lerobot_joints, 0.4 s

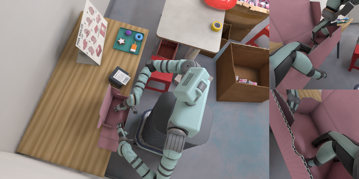R joints 58 18 -71 100 51 -92 91, 412 76 816, -4 -3 -100, 89 45 -5, 46, tips 13 10 104, 18 68 105, 3 69 105. L joints -5 49 -11 120 97 -56 10, 340 195 836, -16 -57 -81, -87 46 -15, 60, tips 13 -3 105, 18 -75 106, 4 -76 105. Torso joints 253. Base. Camera 303 481 2380, 4 -36 -93, -94 -32 8
{"right_j1.pos": 58.5, "right_j2.pos": 18.0, "right_j3.pos": -71.0, "right_j4.pos": 99.9, "right_j5.pos": 51.2, "right_j6.pos": -92.2, "right_j7.pos": 90.6, "right_grip.pos": 58, "right_thumb_x.pos": 12.8, "right_thumb_y.pos": 9.8, "right_thumb_z.pos": 104.3, "right_index_x.pos": 18.3, "right_index_y.pos": 68.3, "right_index_z.pos": 105.3, "right_middle_x.pos": 3.3, "right_middle_y.pos": 69.3, "right_middle_z.pos": 105.2, "left_j1.pos": -4.6, "left_j2.pos": 48.6, "left_j3.pos": -10.6, "left_j4.pos": 120.2, "left_j5.pos": 97.1, "left_j6.pos": -56.4, "left_j7.pos": 10.1, "left_grip.pos": 74, "left_thumb_x.pos": 12.5, "left_thumb_y.pos": -2.8, "left_thumb_z.pos": 104.8, "left_index_x.pos": 17.8, "left_index_y.pos": -74.5, "left_index_z.pos": 105.8, "left_middle_x.pos": 3.7, "left_middle_y.pos": -75.8, "left_middle_z.pos": 105.2, "t1.pos": 252.9, "forward.pos": 0.0, "left.pos": 0.0, "turn_left.pos": 0.0}

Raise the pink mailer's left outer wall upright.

{"right_j1.pos": 58.3, "right_j2.pos": 17.5, "right_j3.pos": -71.4, "right_j4.pos": 97.9, "right_j5.pos": 52.4, "right_j6.pos": -91.1, "right_j7.pos": 89.3, "right_grip.pos": 62, "right_thumb_x.pos": 12.4, "right_thumb_y.pos": 9.0, "right_thumb_z.pos": 104.1, "right_index_x.pos": 19.2, "right_index_y.pos": 72.8, "right_index_z.pos": 105.4, "right_middle_x.pos": 4.0, "right_middle_y.pos": 71.1, "right_middle_z.pos": 107.4, "left_j1.pos": -11.4, "left_j2.pos": 41.2, "left_j3.pos": 0.5, "left_j4.pos": 113.5, "left_j5.pos": 113.1, "left_j6.pos": -53.4, "left_j7.pos": -20.3, "left_grip.pos": 74, "left_thumb_x.pos": 13.3, "left_thumb_y.pos": -3.2, "left_thumb_z.pos": 104.7, "left_index_x.pos": 18.3, "left_index_y.pos": -74.9, "left_index_z.pos": 105.5, "left_middle_x.pos": 3.9, "left_middle_y.pos": -76.8, "left_middle_z.pos": 105.1, "t1.pos": 252.2, "forward.pos": 0.1, "left.pos": 0.0, "turn_left.pos": 0.0}
